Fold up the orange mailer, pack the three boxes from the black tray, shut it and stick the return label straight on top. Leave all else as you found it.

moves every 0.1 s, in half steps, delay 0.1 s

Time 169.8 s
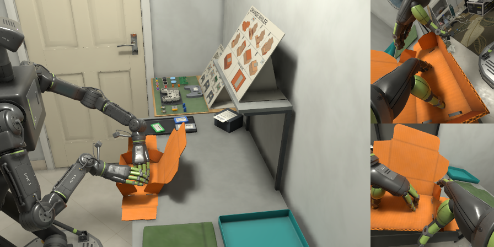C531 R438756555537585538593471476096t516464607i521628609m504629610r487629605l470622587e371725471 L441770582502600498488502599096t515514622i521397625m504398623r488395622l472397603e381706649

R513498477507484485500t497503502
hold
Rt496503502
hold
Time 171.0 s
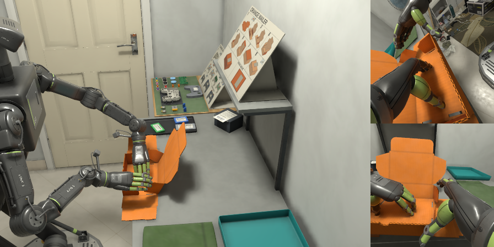C531 R441757551535575556594474477096t513466608i521628609m504629610r487629605l470622587e368720461 L441770582502600498488503599096t515514622i521397625m504398623r488395622l472397603e381706649

R501504511500486503500t501500500
R500502513497484500500t501500500
R500500510497486500500
Rt501500500
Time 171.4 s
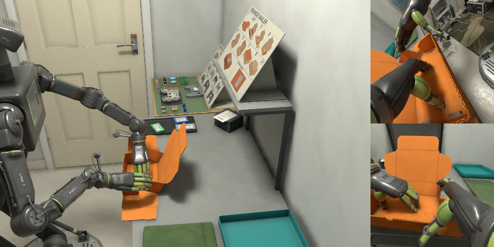C531 R440757554527575560596476487096t514466608i521628609m504629610r487629605l470622587e371718459 L441770582502600498488503599096t515514622i521397625m504398623r488395622l472397603e381706649

R503500503496498502500t501500500m500499500
R503502503489502504500
R503502503482502506500t501500500
R502502504478502508500
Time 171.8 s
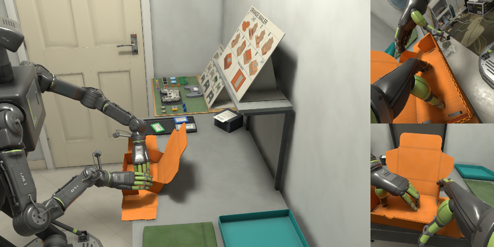C531 R440758554525579556597477489096t515466608i521628609m504629609r487629605l470623586e373717459 L441770582502600498488503599096t515514622i521397625m504398623r488395622l472397603e381706649

R503504503476504507500t501500500
R502504501476504507500
R503502503476504507500e529498521
R504504501476502507500
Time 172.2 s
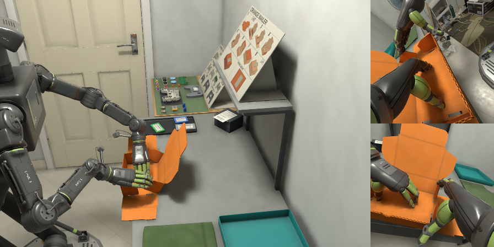C531 R439758554522589540598480490096t516465608i521628609m504629609r487629605l470623586e378717463 L441770582502600498488503599096t516514622i521397625m504398623r488395622l472397603e381706649

R504502501476502507500
R503502503476504507500t499500500
R503504503479504506500
R502508501484504510500t499500501
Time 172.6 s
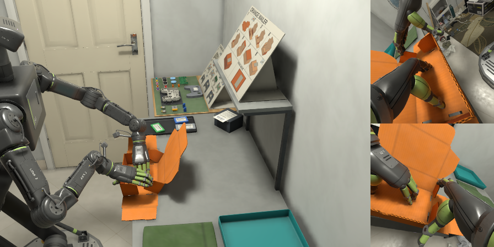C531 R440759553519595524598483491096t515465607i521628609m504629609r487629605l470623586e383717469 L441770582502600498488503599096t516514622i521397625m504398623r488395622l472397603e381706649

R502510501487502513500
R502510501490502512500
R502510501491502511500
R503506503495502506500t501501500
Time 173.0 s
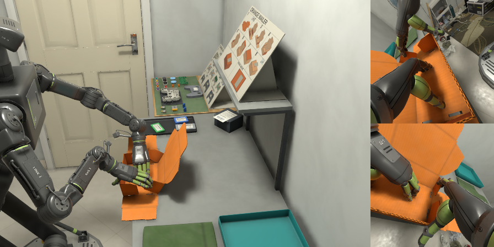C531 R439761553510598515599491491096t514465608i521628609m504629609r487629605l470623586e387718473 L441770582502600498488503599096t516514622i521397625m504398623r488395622l472397603e381706649

hold
R503502500
R503502500
Rt501502501
Rt501502501
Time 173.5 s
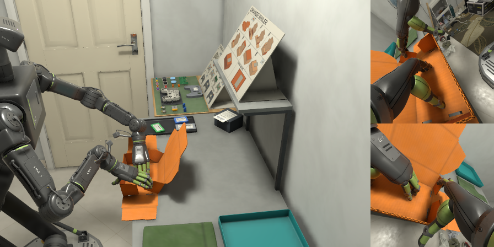C531 R439761553509599513599492490096t515464607i521628609m504629609r487629605l470623586e387718475 L441770582502600498488503599096t516514622i521397625m504398623r488395622l472397603e381706649

R503502503500502500500
R505502507504508501500
R507502511507514501500
R505500512507518501500t502502502
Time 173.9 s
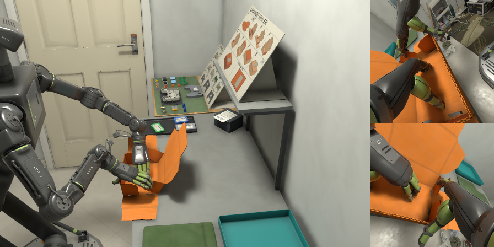C531 R439761554509598515599493486096t515465607i521628609m504629609r487629605l470623586e387718476 L441770582502600498488503599096t516514622i521397625m504398623r488395622l472397603e381706649

R505500512506518499500
R505502512506518499500e502510520
R507500514508516499500l500501499
R507500514507516501500t501501501
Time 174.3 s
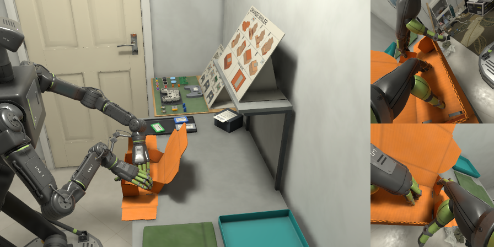C531 R440761557511598519596494473096t515466608i521628609m504629609r487629605l470623586e387721480 L441770582502600498488503599096t516514622i521397625m504398623r488395622l472397603e381706649

R505502512507518501500m501500501
R503504513507518501500
R500504513509516502500
R498504512507516504500
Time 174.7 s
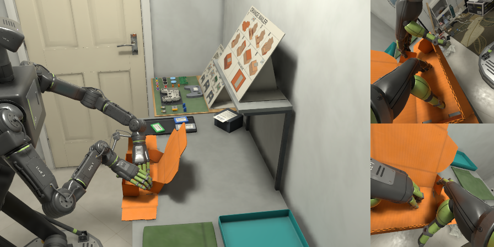C531 R440761560514596523592497460096t515465608i522628609m503630609r487629605l470624585e386723485 L441770582502600498488503599096t516514622i521397625m504398623r488395622l472397603e381706649

R497506510506514505500m502498501
R492508509505512509500t501501500i499499499m502497501
R490508510504508514500
Ri498500499m501496502
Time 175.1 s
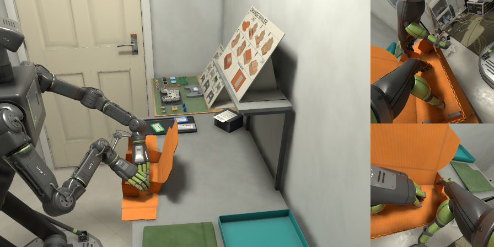C531 R438762562511596526587503451096t515466608i522627609m504631609r487629605l470624585e384726489 L441770582502600498488503599096t516514622i521397625m504398623r488395622l472397603e381706649

Ri498502499m502495502
hold
Ri498503499m502494503
hold
Ri498503498m502494503
Rt500500501m502493503
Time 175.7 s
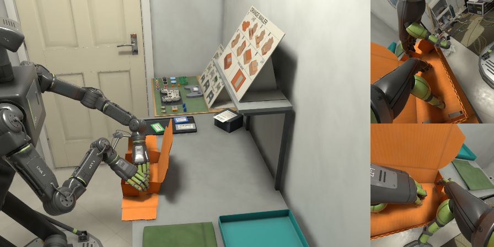C531 R438763562509596527587505451096t515466608i522628609m504631609r487629605l470624585e384726490 L441770582502600498488503599096t516514622i521397625m504398623r488395622l472397603e381706649

R503502500496500505500
R503502500490500510500m502493503
R504502501484498513500i497503497m502493503
R504502501484496513500
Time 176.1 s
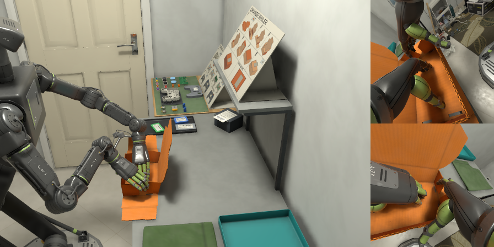C531 R437763562505598521587506451096t515465608i522628609m504629609r487629605l470624585e385726492 L441770582502600498488503599096t516514622i521397625m504398623r488395622l472397603e381706649

R504502501484498513500t501501500m502493503
R506502499484498513500
R503504500489498514500
R501508498497500513500e512492507
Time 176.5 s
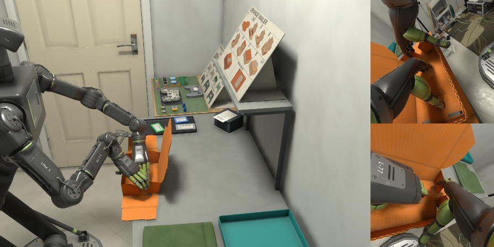C531 R437763562496599509588508453096t514465607i521628608m504627610r487629605l470624585e389724497 L441770582502600498488503599096t515514622i521397625m504398623r488395622l472397603e381706649

R500510500501500514500m503497502
R498510499503500515500t502501500m503498502
R498510499504502514500m503499502
R498510499504502514500t502501501i497502499m503500501
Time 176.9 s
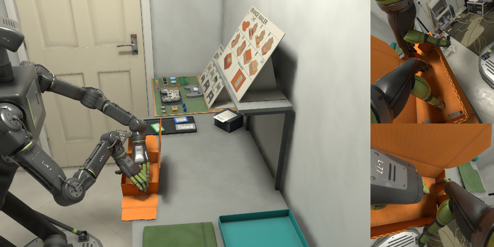C531 R436764562487599509587515453096t515465607i521629608m504625611r487629605l470624585e391723498 L441770582502600498488503599096t515514622i521397625m504398623r488395622l472397603e381706649

R500512497504502514500
R500512497504502514500i497501500m503500500
R500514497503502515500i497500500
R500514497503502515500m503500500
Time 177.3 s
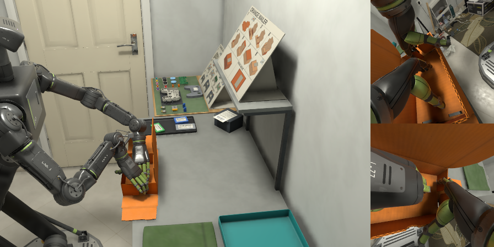C531 R435765562478597512585526453096t516465607i522630607m504628610r487629605l470624585e391723498 L441770582502600498488503599096t515514622i521397625m504398623r488395622l472397603e381706649

R500512497503502513500i496499500
hold
Ri495499500
R501510498500500503500t500502501
Ri495499501
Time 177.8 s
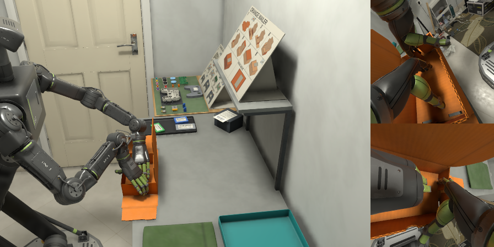C531 R435766562473595514583530453096t516465607i522629608m504629610r487629605l470624585e391723499 L441770582502600498488503599096t515514622i521397625m504398623r488395622l472397603e381706649

hold
R500508497t500502502i495499501
R500512497i494499500
R500516497
R500518497
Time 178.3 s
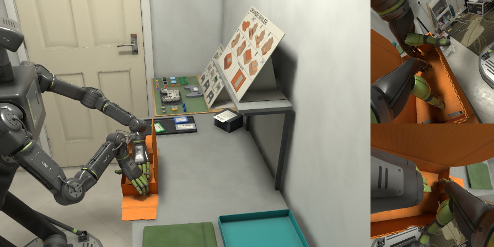C531 R435766562473595514583530453096t515465607i522628609m504629610r487629605l470624585e391723499 L441770582502600498488503599096t515514622i521397625m504398623r488395622l472397603e381706649

R500518497t500503502
R500520497
Rm503497502
Ri494500499
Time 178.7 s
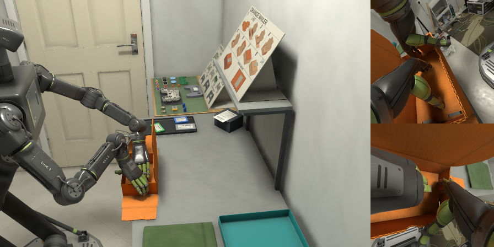C531 R435767562474596514583530454096t514464607i522628609m504630609r487629605l470624585e391723499 L441770582502600498488503599096t515514622i521397625m504397623r488395622l472397603e381706649

Rt501504502
hold
Rt502504503
Ri494501499
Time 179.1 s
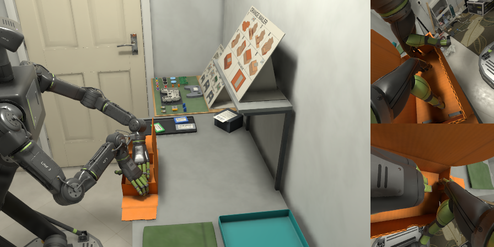C531 R435767562474596514583530454096t514464606i522627609m504629609r487629605l470624585e391723499 L441770582502600498488503599096t515514622i521397625m504397623r488395622l472397603e381706649

R500520497
Rm503496502 L492524509506500505500
R501520496i493501498 L493510515508498506500
R501520496 L496496515508498506500
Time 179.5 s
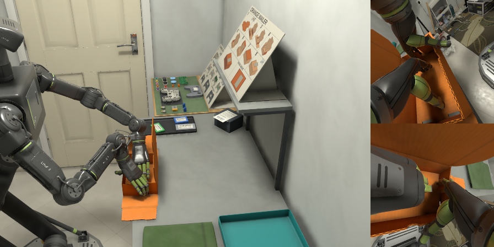C531 R435767562474596514584529454096t515465607i522627609m504629609r487629605l470624585e391723499 L441769582502600498487502599096t514513623i521396625m504396623r488395622l472397603e381706649

Rm503497503 L497484513508496506500t501494502i500504501m501508502r500511500l500509504
Rt502504503i493503498 L500478516t500485503i500511501m500512501
R497518495 L500478518t500477504i500514502m500511501
L501478521t500501499i500497499m500502500r500501500l500505502
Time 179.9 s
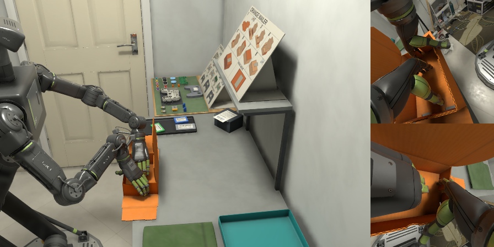C531 R435768562475596514584529454096t515464607i521627609m503628609r487629605l470624585e391723499 L440767585499600502485498599093t515507625i521400626m504399625r488401622l472401605e381704652

Ri493503497 L502474523t500499498i500502498m500510500r500512500l500516503
Rt502505503m504497503 L502464525493500499500i500504498m500512500l500517502
R497520495 L501452527486498499500t500495499m500512500r500511500l500515501
Ri493504496 L500448531486498499500t500494499i500511500m500512500r500512500l500505500
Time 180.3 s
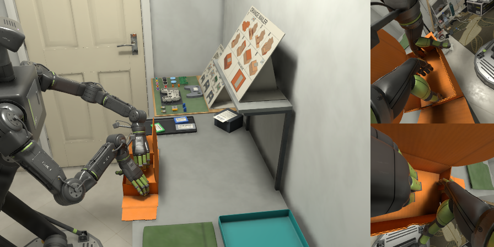C531 R435767562475596514584529454096t515465607i521627609m503628609r487629605l470624585e391723499 L440761591499600500485500599067t515494625i521410626m504413625r488415622l472419609e379702656

L499448533484498497500t500493499i500512500m500512500r500512500l500505500
Rm505497503 L499444546477494497500t500491500i500512500m500512500r500510500l500504500
L498442563473490496500t500490500i500511500m500506500r500504500l500502500
Rm505497503 L496448580471488494500t500497500i500505500e444488555
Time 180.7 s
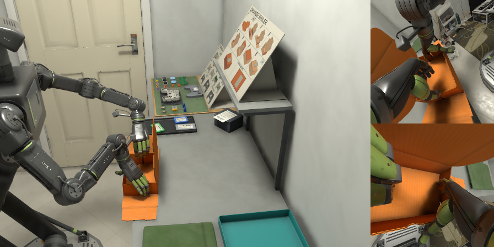C531 R435768562475596514584529454096t515465607i521627609m503629609r487629605l470624585e391723499 L440749598502599486483514598044t515484624i521423625m504427626r488428622l472427609e373700665

Ri493504496 L495456584474486494500i500501500m500498500r500498500l500498500
L494470586480482496500t499500500i500499500l500498500
Ri492505496 L493484590487480497500t500502500i500497500m500496500r500496500l500496500
L492496592490480497500t500501500
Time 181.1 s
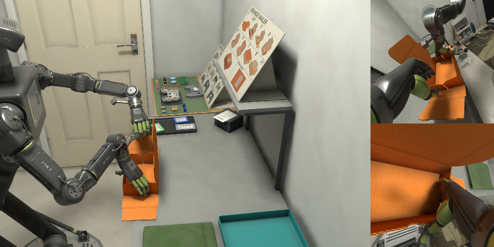C531 R435768562475596514584529454096t515465607i521627609m503629609r487629605l470624585e391723499 L439739616509594468473533591037t515480625i521427625m504428626r488428622l472426609e361697676

Rm506497504 L491504593490480497500t500502500i500497500m500497500r500497500l500497500
L486518589493478496500t500503500i500497500m500496500r500496500l500496500
L481532583495480496500r500497500l500497500e451492519
Ri492505495 L480548572497482497500t500505500i500496500m500495500r500495500l500495500
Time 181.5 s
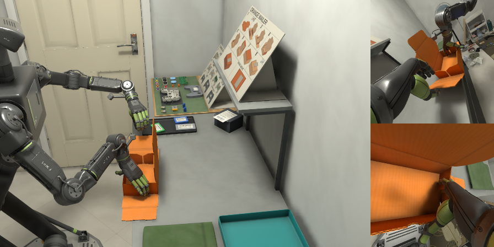C531 R435767562475596514584529454096t515465607i521628609m503629609r487629605l470624585e391723499 L436739636517591463461541582043t515482625i521424625m504424626r488424622l472422609e348697681

L483562556496486499500t500503500i500498500m500498500r500498500l500498500
Rm506496504 L490576528497492497500t500504500i500497500m500497500r500497500l500497500
Rt502504503 L497584500
Rm507496504 L502560488
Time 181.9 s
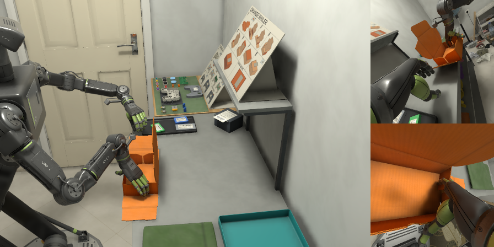C531 R435767562475596514584529454096t515465608i521628609m503629609r487629605l470624585e391723499 L433753649523590462454544577051t515486625i521421625m504420626r488420622l472418609e342700681

L502524491
hold
Rt502503502i491506495
hold
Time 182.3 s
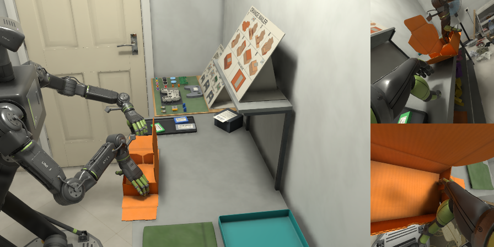C531 R435767562475596514584529454096t515465608i521628609m503629609r487629605l470624585e391723499 L432761647524590462454545577054t515488625i521419625m504419626r488419622l472416609e344704678

hold
Ri491506494 L501498498
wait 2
L511502480495504496500t500502500i500497500m500498500r500498500l500498500
Rm507495504 L519504464491508492500
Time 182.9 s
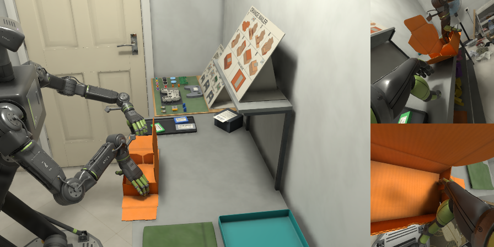C531 R435767562475596514584529454096t515465608i521628609m503629609r487629605l470624585e391723499 L432760647524590462454544577054t515488625i521419625m504419626r488419622l472416609e343704678

L517496457488506493500
Rm508495504 L513486459485502496500
L509480458484502497500e505508491
L509478458484502494500t500501500i500499500m500499500r500499500l500499500e504508493
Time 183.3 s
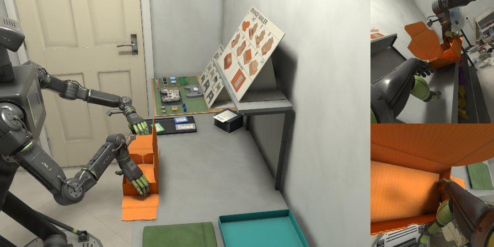C531 R435767562475596514584529454096t515465608i521627609m504629609r487629605l470624585e391723499 L436759639526585453459553574057t515489625i521417625m504417626r488417622l472414609e347708674

Ri490507493 L509478458482502493500
L509478458481504495500r500499500
L509480458481506495500
Rm508495505 L510482456483506496500l500501500
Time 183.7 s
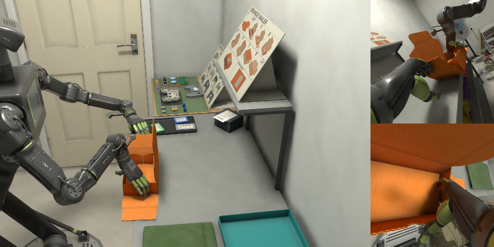C531 R435767562475596514584529454096t515465608i522628609m504629609r487629605l470624585e391723499 L437754629528576442463565567059t515490625i521416625m504417626r488416622l472413609e348711671

L511484455481506498500
L513486456481508498500
L512492448480512496500i501497500
Ri489507493 L511498439482516493500i502496500m501497500
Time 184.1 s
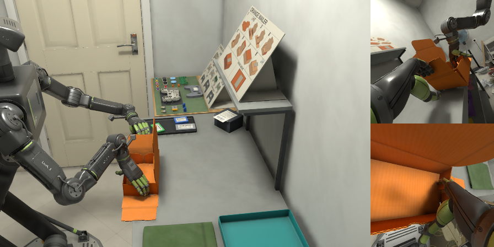C531 R436767562475596514584529453096t514465607i522628608m503630609r487629605l470624585e391723499 L439750621528566430468575558056t515490625i520420625m503419625r488416622l472414609e351715666

Ri488507494m509493505 L510500438492522494500i502495500
R494520495i487505495 L510502441504526495500i503493500m502496500
Rt504504503i485504496m510491505 L509504442514530496500i503492500m502494500
R493520499i485502496 L509504445519530495500i503491500m503493501
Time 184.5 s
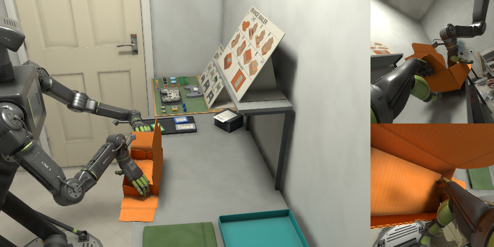C531 R436767562475596515584529454096t513464607i525632606m502632610r487629605l470624585e390723498 L442750612521559422478580555055t515490625i520421625m503420625r488416622l472414609e361716658

Rt506505503i484501498m512491504 L504502457514522496500i503490500m503492501e539482488
R492522504t507504503i484499499m513490504 Li503489500m503490501
R492520504i483497500 L493508468508508499500i503488501m503489501
R491518505t509505504i482496500m514489504 Li503487501m503488501
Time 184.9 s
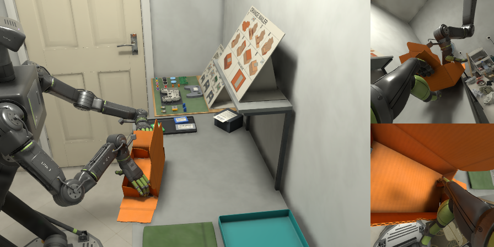C531 R436766561475595516583530453096t511464606i525634605m500633610r487629605l470624585e390723497 L444750609513563424486578562054t515490625i521421625m504422625r488416622l472414609e369713656

R492518506t509505504i482495501m514488504 Lm502488501
Rt510505504i481493502 Li503488501m502488501
Ri481492503m515487504 Li503488500m502488500
R492518506t510506504i480491503m515486503
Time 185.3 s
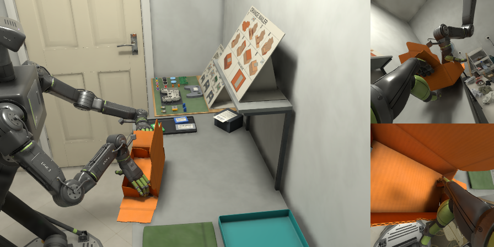C531 R436766561475595517583530454096t513464606i525633605m500632609r487629606l470624585e390723496 L444750608513564424486577562057t515490625i521418625m504418626r488416622l472414609e369713656

Ri480490504m515487502 Lm502489499
Rt510506505i479489505m515491502
Rt511506505i479488506m514495502
Ri478486506m514498501 Lm502491499
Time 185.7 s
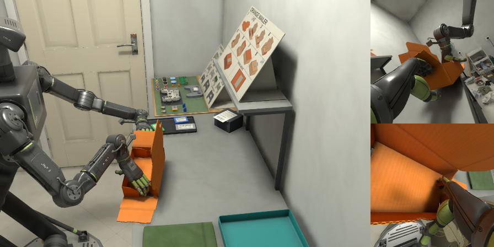C531 R436766561475595517584530455096t513463606i526633605m504621611r487629606l470624585e390723496 L444750608512564424486577562060t515490625i521415625m504416626r488416622l472414609e369713655

Rt511506504i478485506m513500501
Ri478484506m513501500 L495504475507504498500i501496500m501496499r500501500
R491518508i477484507m513502500 L494506482507500498500t501495499i500502500m500500499
Rt509507505i477483507m513504499 L492506494508494499500t501491499i500505500m500502499l500501500
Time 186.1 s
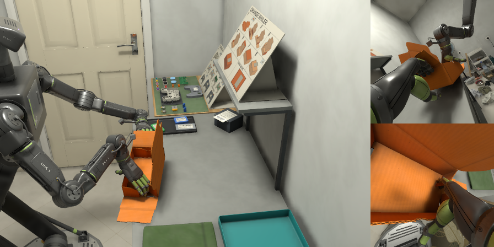C531 R436766561475595518584530455096t515464606i526632606m505620612r487629606l470624585e390723496 L444750608512564424485577562060t515490625i521415625m504416626r488416622l472414609e369713656

Ri477482507m513504499 L493506502511492499500t501489499i500506500m501503499
R489518507t507508505i477482507m512503499 L494504508511490499500t500503500i501499500m501498500r500501500
Rt505507504i477481507m512504499 L494504513507490501500m501494501
R494512501t503503502 L497504523507488501500i501493501m500497501
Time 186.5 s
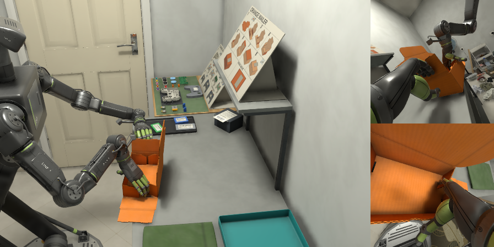C531 R436767562475595516584530454096t522468609i519627609m506626611r487629606l470624585e390724497 L443752610517566427480575563045t516482624i521423625m504421624r488417622l473415609e364714659

R494516501t499503501i483485504m511503498 L498506524507490501500i501495501
R493518499t498502501i484486504m511504498 L499506523509492502500
R493518499t500501501 L501506521507492504500i500498500
R494520498t499501501i485487504m511505498 L501506521506494502500
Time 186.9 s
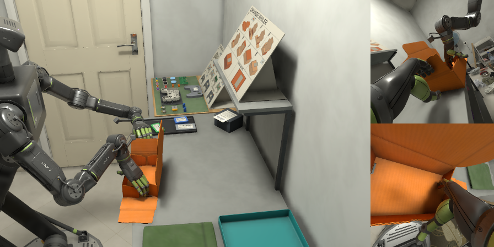C531 R436767562475596515584529453096t520467608i518627609m505626611r487629606l470624585e390723498 L443753615521570432474571565057t515489624i522416626m504417625r488417622l473415609e360714662

Rt498501500m511506497 L501506521507494501500i499500500
Ri486488503 L501506524507494501500t500499501i499498500l500501500
Rt497501500i486489503m511507496 L501508530510494503500t500494500i500501500m500501500
Rt497501500i487489503 L502510533515494504500t500490500i500504500m500503500r500501500
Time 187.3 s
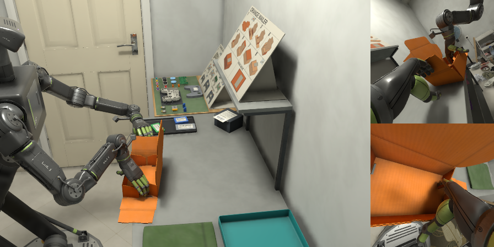C531 R436767562476596514584528453096t518466607i518626609m505626611r487629606l470624585e390723499 L443755621524574437470568567057t515489624i521416626m504417625r488417622l473415609e358713664

Rt498501501i487490504m510507497 L503510534516494503500t501487498i500507499m500504499
R493520496t498501501i487491503m510507497 L504512537516494503500t500504500i500502500m499500500
Ri488491503 L502510538513496503500m500499500e503482515
Rt499500500m510507497 L502508538513496503500i500498500
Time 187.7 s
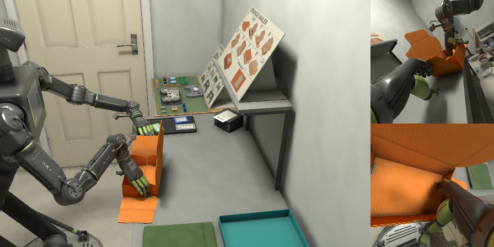C531 R436768562476596514583528453096t515465607i518626609m505628610r487629606l470624585e390724499 L443758629524581446465559573043t516479623i521421625m504421625r488418622l473416609e356711668

Ri489492503 L502508538513496503500
L501508540512498502500m500499500
R494520495t501501500i489493502m509508497 L501506540512498502500
Ri490493503 L502506535512498502500
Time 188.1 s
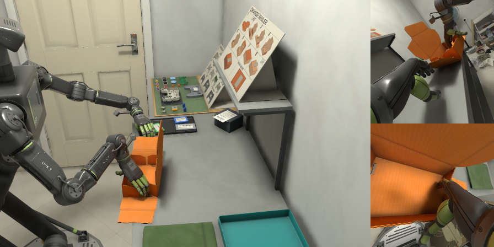C531 R436768562476596514583528452096t514464606i519626609m505628609r487629606l470624585e390724499 L444760639524586454462552577053t515487624i521419625m504419625r488418622l473416609e357707670

L502504520
Rt501501501i491494503 L501500506
hold
Ri492494502m508508498
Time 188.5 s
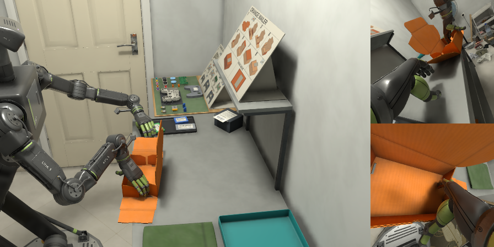C531 R436768562476596514584528453096t514464606i519627609m505628609r487629606l470624585e390724499 L444761644524588459461547579054t515488624i521419625m504419625r488418622l473416609e358706671

Rt501501501i492494502
hold
Ri492495502
Rt501501501i493496502m507509498 L500500497
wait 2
Rt501501501i494496501
hold
Rm506508498
Ri494497501
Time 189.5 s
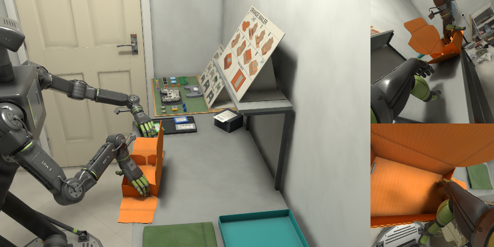C531 R436768562476596513584527453096t515464606i520627609m505630609r487629606l470624585e390723499 L444761644524588459461547579054t515488624i521419625m504418625r488418622l473416609e358706671

hold
Rt501502501i495498501
hold
Ri495498501m505505499
Ri495498501
Rt502501501
Ri495498501m504503500 L499500492500502500500t500502500i500498500m500498500r500498500l500498500
Ri496498501 L498506475499510502500
Rt501501501m504502500 L496504463494512501500
Ri496499500 L499490460488506498500
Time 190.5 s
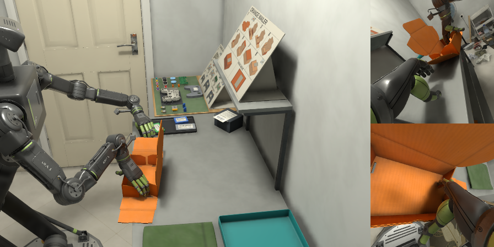C531 R435768562476596513584528453096t515464606i520628609m505632609r487629606l470624585e390723499 L443762642522588458464548580056t515489624i521417625m504417625r488417622l473414609e359707670

Rm503501501 L501480464484500497500
Rt501502501 L502476463484500497500
Rm503500501 L503476461483500499500m500501500
L503478461481502498500e502508491
